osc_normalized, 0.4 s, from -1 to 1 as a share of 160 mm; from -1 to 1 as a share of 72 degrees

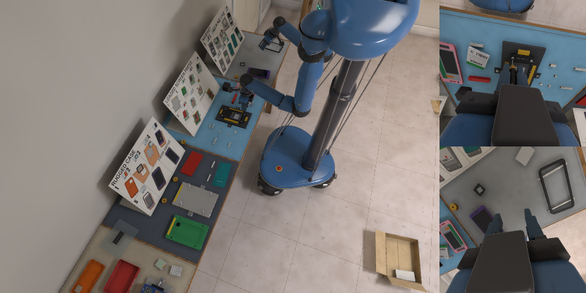R 399 -331 144, 34 -13 -93, -33 -95 1, 50. L 368 158 92, 0 0 -100, 4 100 0, 16. Base. Camera 32 1256 1518, 22 -47 -85, -93 -37 -4

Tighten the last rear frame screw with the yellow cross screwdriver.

[0.000, 0.000, 0.000, 0.000, 0.000, 0.000, -0.05, 0.001, 0.001, 0.038, -0.001, -0.002, 0.436, 1.00, 0.000, 0.000, 0.000]
